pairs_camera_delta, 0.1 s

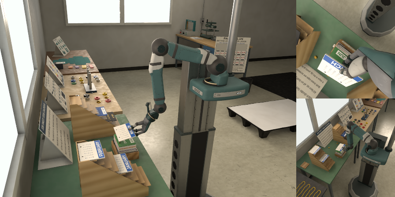R -107 196 1525, -96 27 -7, 20 84 51, 0, tips 15 38 124, 22 52 125, 4 53 124. Base. Camera 1750, 2 -92 -38

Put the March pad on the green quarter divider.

position x=+0 y=+8 z=+4 rotation rx=-0.1 ry=-0.1 rz=+0.0 thumb thumb_x=+5 thumb_y=+20 thumb_z=-9 index index_x=-2 index_y=-11 index_z=-5 middle middle_x=+0 middle_y=-5 middle_z=-2 | base forward=+0 left=+0 turn_left=+0.0
